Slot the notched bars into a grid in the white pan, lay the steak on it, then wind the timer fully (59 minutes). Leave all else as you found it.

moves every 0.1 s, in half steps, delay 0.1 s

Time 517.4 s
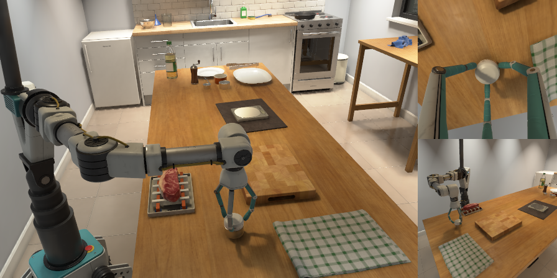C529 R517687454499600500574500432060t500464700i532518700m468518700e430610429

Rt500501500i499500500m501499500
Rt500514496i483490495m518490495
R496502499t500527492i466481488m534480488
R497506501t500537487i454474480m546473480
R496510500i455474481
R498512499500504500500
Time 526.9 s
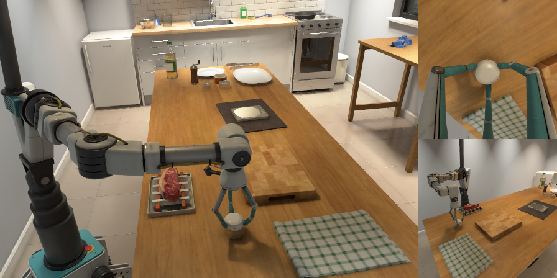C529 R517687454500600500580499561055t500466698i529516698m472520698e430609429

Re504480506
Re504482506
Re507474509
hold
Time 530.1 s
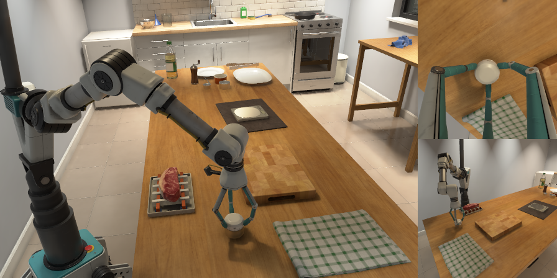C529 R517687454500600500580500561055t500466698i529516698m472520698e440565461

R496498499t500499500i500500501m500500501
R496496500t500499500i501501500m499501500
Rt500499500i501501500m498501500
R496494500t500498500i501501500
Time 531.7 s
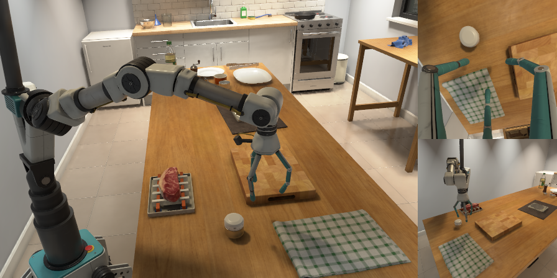C529 R543665465499600500562501579100t500444699i549528699m452529699e451573476

R540494524499484497500
R519496516
hold
hold
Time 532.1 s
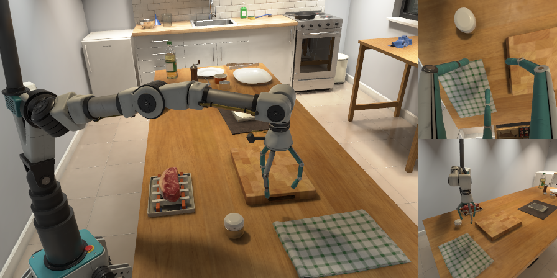C529 R551665469499600499555501584100t500444699i549528699m452529699e458590479

hold
hold
hold
hold
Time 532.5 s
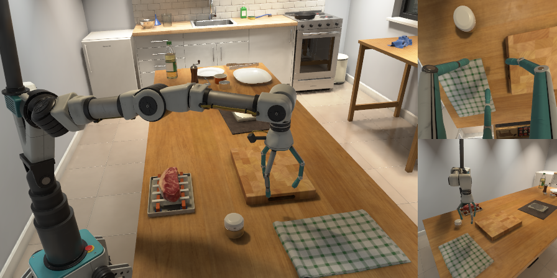C529 R551665469500600499554501584100t500444699i549528699m452529699e459593479

hold
hold
hold
hold
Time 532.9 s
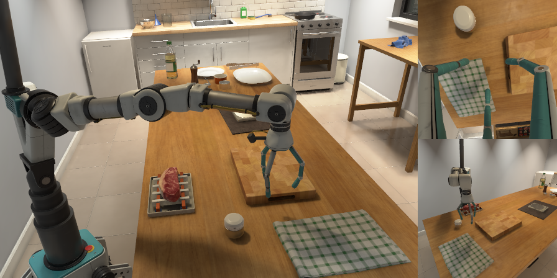C529 R551665469500600499555501584100t500444699i549528699m452529699e459593479

hold
hold
hold
hold
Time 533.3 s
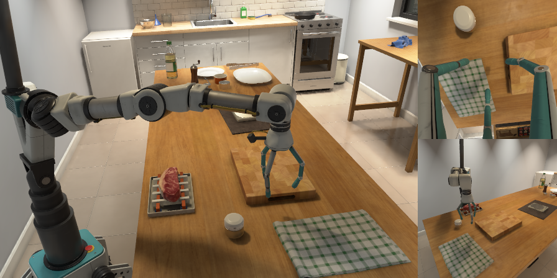C529 R551665469500600499555501584100t500444699i549528699m452529699e459593479

hold
hold
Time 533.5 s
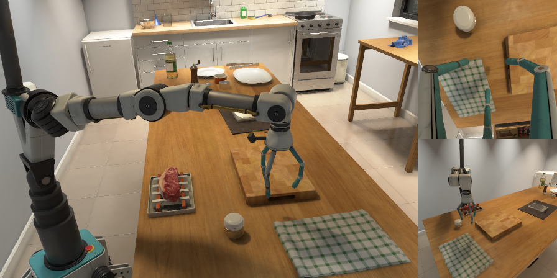C529 R551665469500600499555501584100t500444699i549528699m452529699e459593479

hold
R484496502
hold
R486496503
done
